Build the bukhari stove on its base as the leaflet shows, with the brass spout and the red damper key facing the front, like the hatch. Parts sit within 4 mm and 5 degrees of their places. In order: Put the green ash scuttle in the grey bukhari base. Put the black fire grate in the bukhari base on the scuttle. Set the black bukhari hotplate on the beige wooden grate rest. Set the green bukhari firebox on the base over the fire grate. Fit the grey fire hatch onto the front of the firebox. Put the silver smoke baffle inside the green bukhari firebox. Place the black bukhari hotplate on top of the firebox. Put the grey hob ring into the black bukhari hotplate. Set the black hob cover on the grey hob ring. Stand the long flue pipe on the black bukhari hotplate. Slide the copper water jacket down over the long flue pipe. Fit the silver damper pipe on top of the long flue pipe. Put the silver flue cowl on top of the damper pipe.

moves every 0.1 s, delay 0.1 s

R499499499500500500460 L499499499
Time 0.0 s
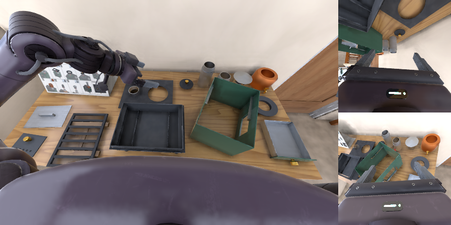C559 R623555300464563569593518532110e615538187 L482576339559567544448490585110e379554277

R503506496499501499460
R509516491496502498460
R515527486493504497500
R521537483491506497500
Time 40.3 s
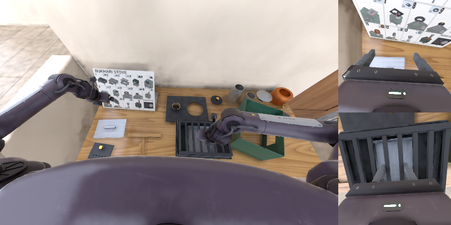C559 R550654300501596528600501494050e620563268 L403648357501594535600500497110e377566264

R500497500
R499498500
R498498500
R499500499
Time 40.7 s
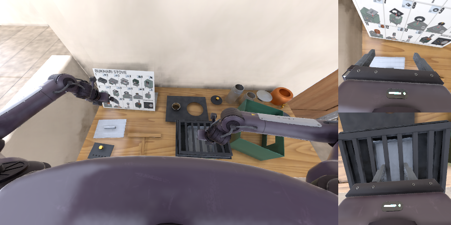C559 R549654300501596528600501494050e620564268 L402648357501594535600500497110e377566264

R500501499
R501501499
R500499501501500500500
R500498502
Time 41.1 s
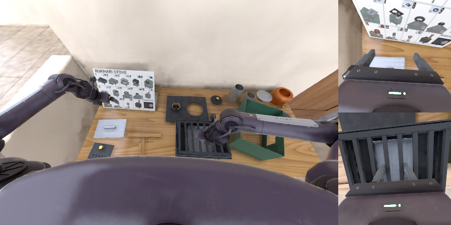C559 R549656301501596528600501495050e620565268 L403648357501594535600500497110e377566264

R499499501502500500500
R500500499503500500500
R500501498503500500500
R501501498503500500500
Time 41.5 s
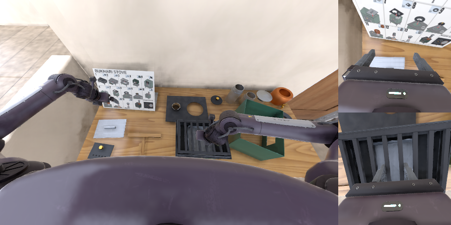C559 R549658302501595530600501494050e620565268 L403648357501594535600500497110e377566263

R501501497503500500500
R501500497
R501499498501500500500
hold
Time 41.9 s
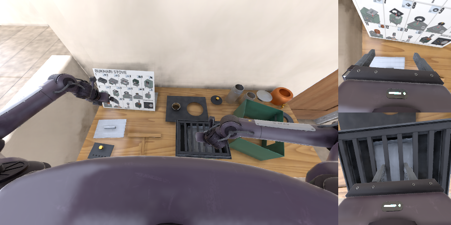C559 R549660301501594534600500495050e620566267 L402648357501594535600500497110e377566264

hold
R500496499
R500496499500500500500
hold
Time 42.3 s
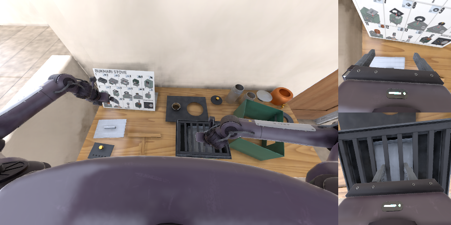C559 R549660301501594534600500495050e620566267 L403648357501594535600500497110e377566264

hold
R500501499501500500516 L508499499500506502466
L517499501500513505500
R501502498 L526499502500519507500
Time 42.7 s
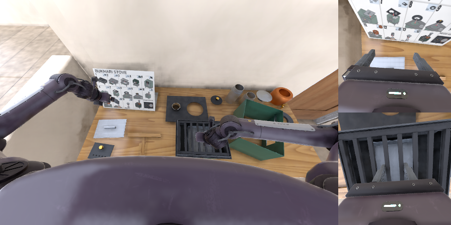C559 R549660302502594534600500495050e620566267 L405648357502594535600502490110e377566265

L531499503500523509500
L533499503500525510500
L534499503500526509500
L534499503500526509500
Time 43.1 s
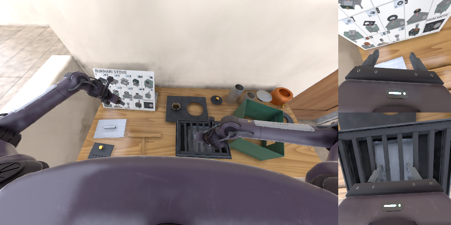C559 R549661302502594534600500495066e620566267 L419648359502594534589515456080e380570270

R500497498 L533499503500525509500
R500487495 L533498503500525509500
R501476494 L534499502500526509500
R506469505 L534499502500525509500
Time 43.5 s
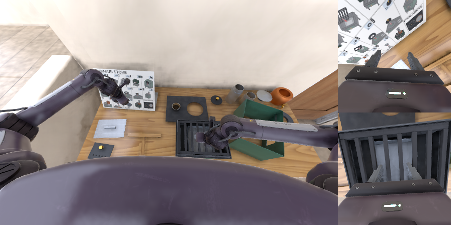C559 R549657300501594534600500495066e620566266 L433648360502594534561525425076e386573277

R511467520501500500490 L533499503500525509500
R515473535 L533499503500526509500
R517481544 L534499503501526509500
R518489548500501500500 L533499503501525509500
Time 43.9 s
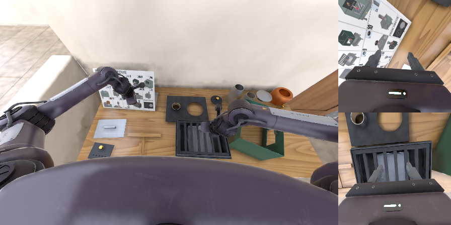C559 R554644312501594535600501495066e623560266 L448648362502594533523532408076e393575285

R518495549501501500500e497493508 L533499503500525509500e522498522
R518498550 L533499503500525509500
R518501549 L532499503500525509500
R516512545502500500500 L532501502500526509500
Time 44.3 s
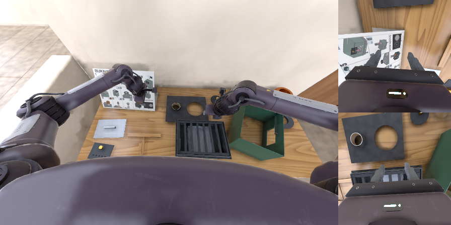C559 R563643334502594535600501494056e621557268 L463648363502595533482532407076e402575294

R514525540 L531504502500526509500
R512536533 L530508502500525508500
R510541528 L528511502500525508500
R509544524502500499500 L526514502501526508500
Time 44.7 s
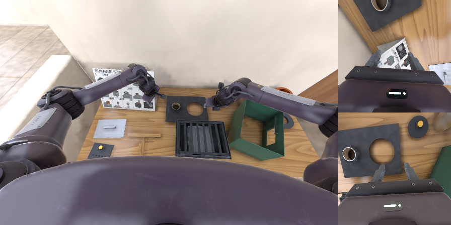C559 R569655351502593536600501494056e617561274 L477651364502595532443527423076e413574300

R508543521 L525517501501526508500
R505534515e483514513 L523519501500526509500
R503522509e487509509 L522520502500526508500
R501511504501500500500e492506505 L522522501500526508500
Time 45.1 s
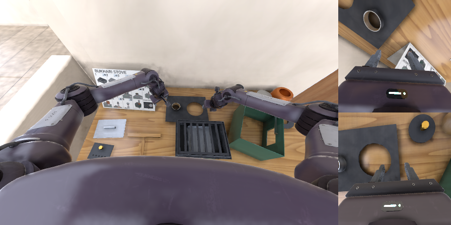C559 R572672360502593537600500494056e609568280 L488659365502595531414517452076e424574305

L521523500501525508500
L522522501501525508500
L520520501500524507500
L516516501500519506500
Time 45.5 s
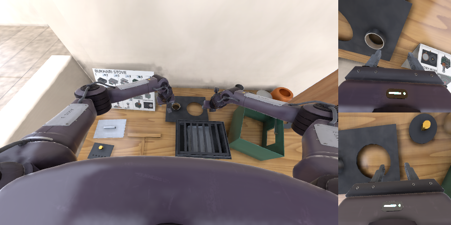C559 R573674361502592538600500494056e608570281 L498670366502595531401505489076e436575307

L510511500501513504500
R499499499 L505504499
L501500499500501500500
L499499499500500500500
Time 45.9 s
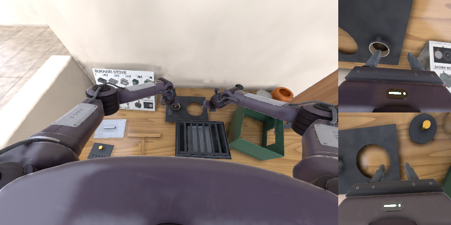C559 R572674361502592538600500494056e608570281 L502674367502595531400500506076e444576307

hold
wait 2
L497499499
R498499499
L498500499
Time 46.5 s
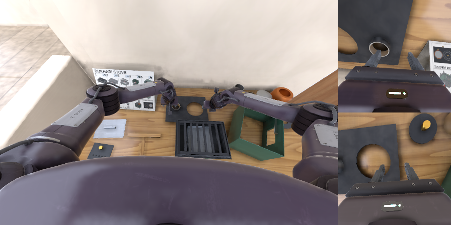C559 R572674361502592538600500494056e608570281 L502674367502595531400500506076e444576307

hold
L499499498
hold
hold
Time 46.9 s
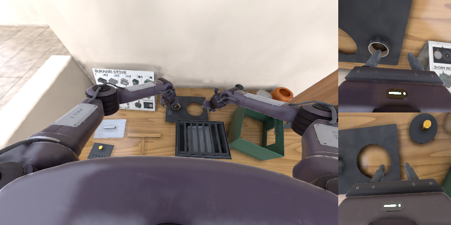C559 R572674361502592538600500494056e608570281 L501674367502595531400500506076e444576307

Le500512494
Le497522489
Le498524487
R499498499 Le499523486
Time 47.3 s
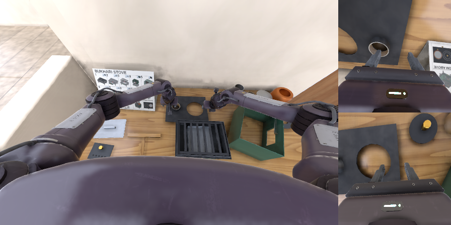C559 R572674361502592538600500494056e608570281 L502674367502595531400500506076e442581305

Le500522485
Le502522485
Le503521484
Le504520483
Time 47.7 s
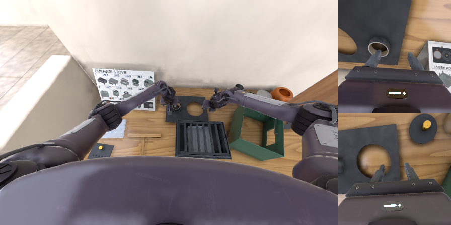C559 R572674361502592538600500494056e608570281 L501674367502595530400500506076e441591298

Le505518483
Le507518483
Le508517483
Le508515483
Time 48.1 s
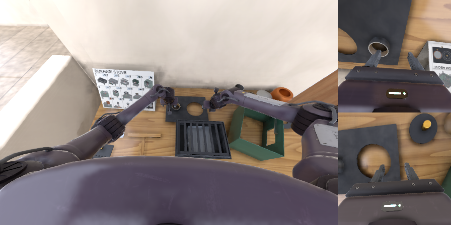C559 R572674361502592538600500494056e608570281 L502674367502595530400500506076e442600290

Le509513484
Le510511485
Le511510485
Le512508486
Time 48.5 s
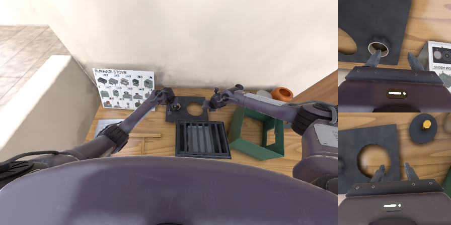C559 R572674361502592538600500494056e608570281 L502674367502595530400500506076e445606282

Le512506489
hold
L499500499
hold
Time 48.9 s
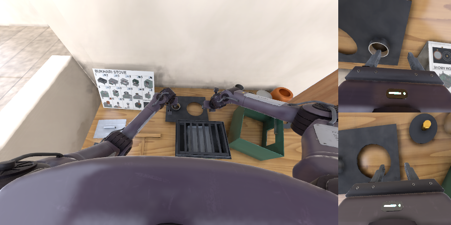C559 R572674361502592538600500494056e608570281 L502674367502595530400500506076e449610276

hold
hold
R500509503 L500509502
R500520507500499500500 L501520505
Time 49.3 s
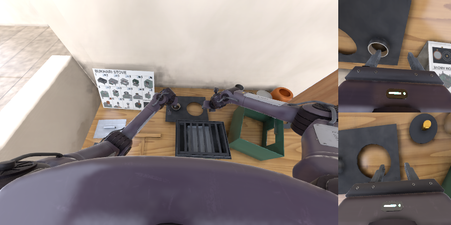C559 R572674361502592538600500494056e608570281 L501675367502595531400500506076e449610276

R499524508 L501524507
R500522509 L500522507e514492511
R500520507 L500519505
R500515506 L499516503
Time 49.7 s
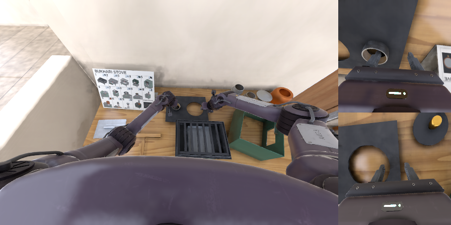C559 R573685365502593538600500495056e601575284 L502686370502595530400500506076e453607280

R499507503 L499508502
R499501500
hold
R500498499500500500463 L499498498500500500462
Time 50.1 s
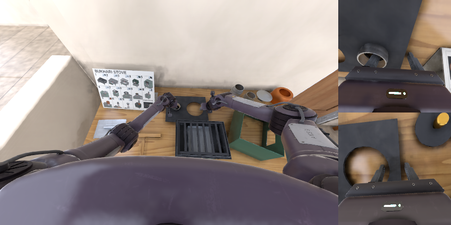C559 R573689367502593538600500495056e597578286 L502689371502595531400500506076e456605282

hold
hold
R499499499
L499499499
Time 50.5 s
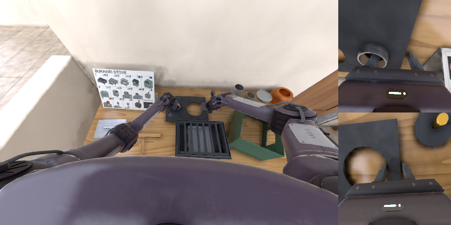C559 R573689367501593538600501495037e597578286 L502689371502595531400500506074e455605283

hold
hold
hold
R499497499 L500497499
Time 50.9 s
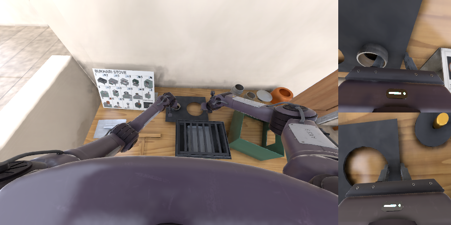C559 R573689367501593538600501495031e597578286 L502689371501595530400499505051e456604283

R499490499 L500489499
R499481499 L500480499
R499474501 L500473500
R498474499 L499474500
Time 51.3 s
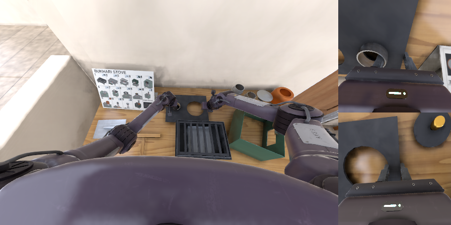C560 R573685366501593537600500495031e599576284 L502685370501595530400499506050e454606280

R498481498 L500483500
R498489499
hold
hold
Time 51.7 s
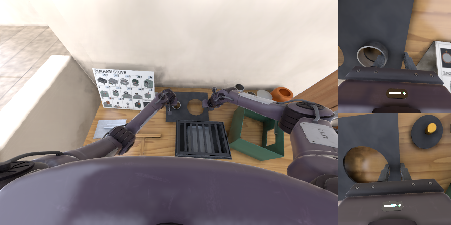C560 R573680366502593537600500495031e602573284 L502682370502595530400500507049e452606280

R498499499 L500498500
R498504499 L499503500502498499500
R498508499 L499506500
R497508499502500500500 L499506500
